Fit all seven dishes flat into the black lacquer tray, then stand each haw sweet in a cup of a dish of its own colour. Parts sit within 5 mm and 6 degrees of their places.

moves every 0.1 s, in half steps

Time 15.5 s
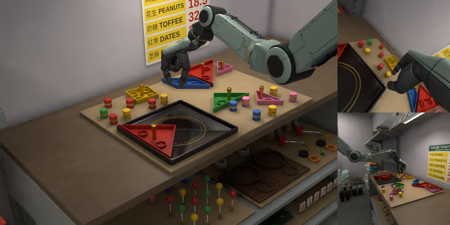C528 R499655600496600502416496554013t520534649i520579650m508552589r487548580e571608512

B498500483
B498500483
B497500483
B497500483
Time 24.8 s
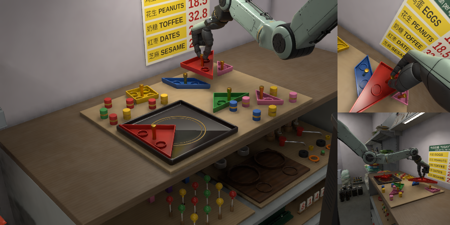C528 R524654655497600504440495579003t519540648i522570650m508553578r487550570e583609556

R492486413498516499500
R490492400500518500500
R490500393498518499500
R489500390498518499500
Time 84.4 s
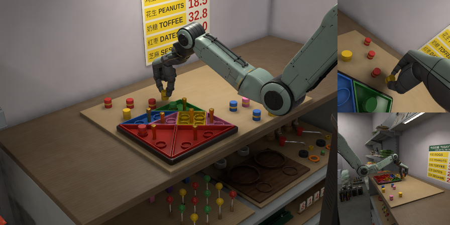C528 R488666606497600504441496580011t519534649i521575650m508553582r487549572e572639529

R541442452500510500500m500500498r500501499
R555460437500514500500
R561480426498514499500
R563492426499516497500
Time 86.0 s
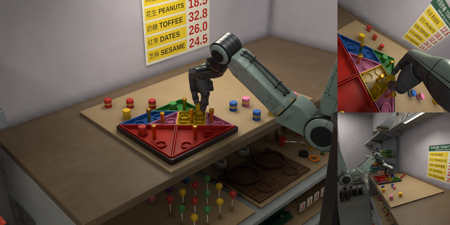C528 R517665572498600504462495592011t519534649i521575650m508553580r487550572e596652503

R498512499
R500514500
R501516498
R500514500t501505499i501495499
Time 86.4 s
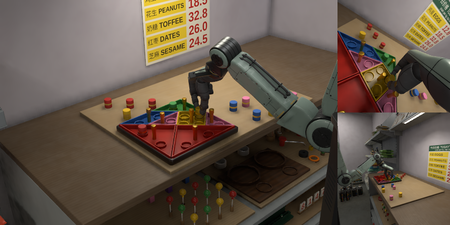C528 R517669572498600504462495592011t519534649i521575650m508553580r487550572e598652503

R500508500t500502500i500498500
R500504500t500499500i500501500
R500502500
Rt500499500
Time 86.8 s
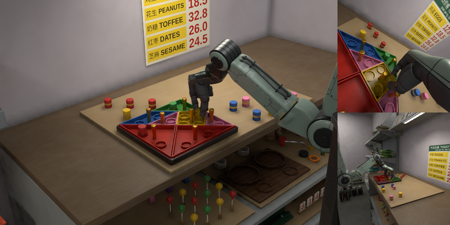C528 R517670572498600504462495592013t519533649i521576651m508553580r487550572e598652502

Rt500499500i500501500
Rt500497500i499503500
Rt500496500i499505500
Rt500498500i499505500m500500502r500499502
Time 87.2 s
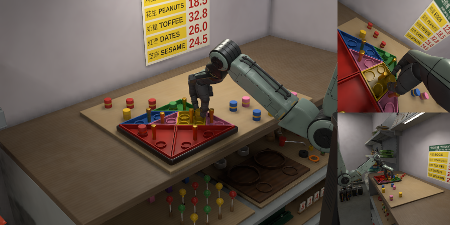C528 R517670572498600504462495592017t519530649i520579651m508553580r487550572e598652502

Rt501500500m500498504r500499505
R500496500m500498505r500499506
R500484500t501499500i500502500m500499505r500499505
R505470503t500499500m500500503
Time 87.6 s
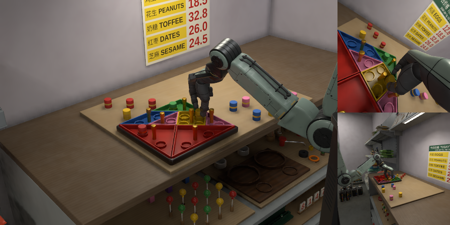C528 R517668572498600504462495592018t520530649i520583651m508551585r487549578e598652503

R517458510500498500500m500500503r500500502
R535458520500494500500i500500499m500501502
R558476535500490500500m500501502
R577496546500488500500m500501502
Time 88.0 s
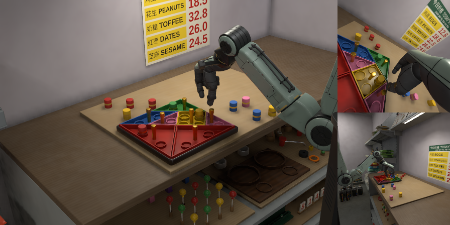C528 R524661577498600504458495591020t520529649i520584650m508552588r487549580e599652504

R584502550500486500500
R582506547500486500500
R573514542501488498500
R558524535501492498500
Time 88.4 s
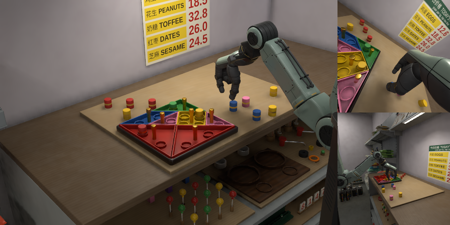C528 R542663587497600504449495586020t520529649i520584650m508552589r487549580e605653503

R532530521500496500500
R510526506
R503516499501500498500
hold
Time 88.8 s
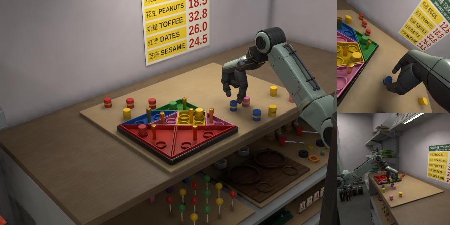C528 R547668590497600503447496585020t520529649i520584650m508552589r487549580e608653501

hold
R497510501t500501500i499501500
R497522501t500505500i500497500
R498522499t500506500
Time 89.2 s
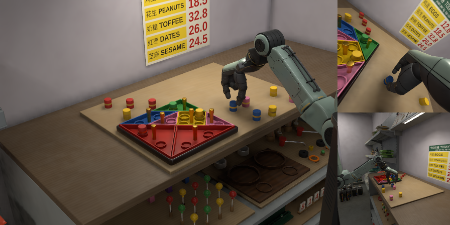C528 R546670590498600504447496585019t520531649i520584650m508552589r487549580e608653500

R500514500i500496500
R500506500t500505500i500496500
R500502500i500496500
Rt500505500i501496500
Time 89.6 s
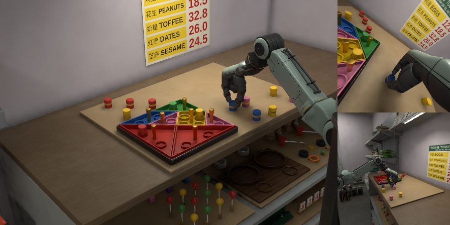C528 R546672590498600504447495585010t520536649i520579650m508552589r487549580e609653499

Rt500501499i500499500
Rt500505498i500496499m500500498r500500498
Rm500500496r500500496
R500498500t500505499i501495499
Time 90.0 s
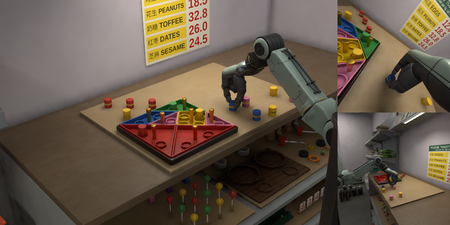C528 R546672590498600504447495585009t520538648i520579650m508552587r487549578e609653499

R500484500m500500496r500500496
R497464498m500500496r500500497
R481440494500498500500m500500496r500500497
R460424489
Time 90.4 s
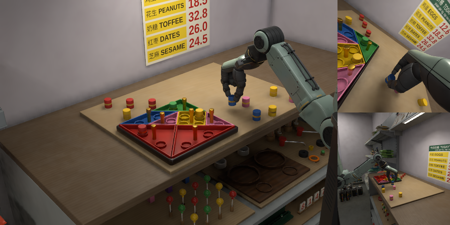C528 R545667589498600504447495585009t520537649i521579650m508552583r487549574e606653502

R437432480500496500500m500501498r500501498
R416446473500494500500
R406464467498494499500
R402480467498494499500
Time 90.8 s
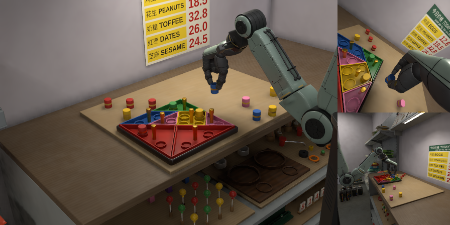C528 R527652584498600504444495583010t520537649i521579650m508553580r487550571e595651511

R402490467499492502500
R402496467499492502500
R402500467500494500500
R399500468499494502500
